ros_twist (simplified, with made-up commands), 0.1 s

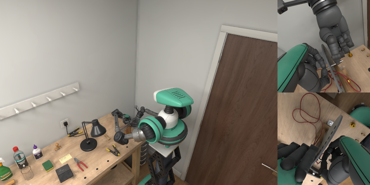R 420 27 160, 18 91 -37, 0 -37 -93, 0, tips 17 39 105, 19 51 107, 7 45 63, -10 42 56, -22 41 51. L 460 15 159, -17 -8 -98, 2 100 -8, 0, tips 18 -37 106, 19 -52 108, 7 -45 63, -10 -43 56, -22 -41 51. Base. Camera -566 968 1406, 58 -62 -52, -72 -70 3

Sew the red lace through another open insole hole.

right_twist: {linear: {x: 0.000, y: 0.000, z: 0.000}, angular: {x: 0.00, y: 0.00, z: 0.00}}
right_gripper: {position: 0.000}
right_thumb: {thumb_x: 0.000, thumb_y: 0.000, thumb_z: 0.000}
right_index: {index_x: 0.000, index_y: 0.000, index_z: 0.000}
right_middle: {middle_x: 0.000, middle_y: 0.000, middle_z: 0.000}
right_ring: {ring_x: 0.000, ring_y: 0.000, ring_z: 0.000}
right_little: {little_x: 0.000, little_y: 0.000, little_z: 0.000}
left_twist: {linear: {x: 0.000, y: 0.000, z: 0.000}, angular: {x: 0.00, y: 0.00, z: 0.00}}
left_gripper: {position: 0.003}
left_thumb: {thumb_x: 0.000, thumb_y: 0.027, thumb_z: 0.004}
left_index: {index_x: -0.004, index_y: -0.046, index_z: -0.001}
left_middle: {middle_x: 0.000, middle_y: 0.005, middle_z: 0.020}
left_ring: {ring_x: 0.000, ring_y: 0.006, ring_z: 0.012}
left_little: {little_x: 0.000, little_y: 0.000, little_z: 0.000}
cmd_vel: {linear: {x: 0.000, y: 0.000}, angular: {z: 0.00}}
